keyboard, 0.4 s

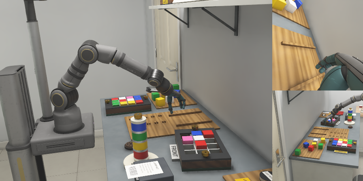R 166 485 1287, 14 99 -7, 76 -6 65, 62, tips 13 2 104, 18 77 105, 4 77 106. Base. Camera 1493, -2 28 96, 100 7 0

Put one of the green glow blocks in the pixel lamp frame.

> a21 w106 k3 q15 l2 x1
